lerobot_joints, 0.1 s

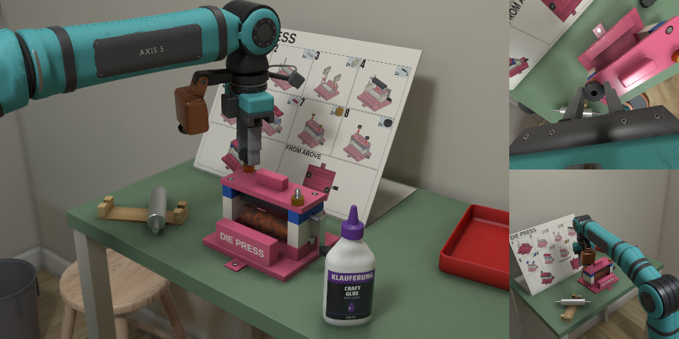R joints 28 7 82 0 91 -168, 651 -310 148, 0 0 -100, -65 -76 0, 34. Camera -274 -767 578, 82 40 -41, 43 -90 -1
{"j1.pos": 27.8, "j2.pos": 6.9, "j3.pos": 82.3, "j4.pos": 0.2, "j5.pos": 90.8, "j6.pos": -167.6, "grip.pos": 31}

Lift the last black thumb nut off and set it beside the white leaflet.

{"j1.pos": 27.8, "j2.pos": 7.0, "j3.pos": 81.4, "j4.pos": 0.2, "j5.pos": 91.5, "j6.pos": -167.5, "grip.pos": 24}
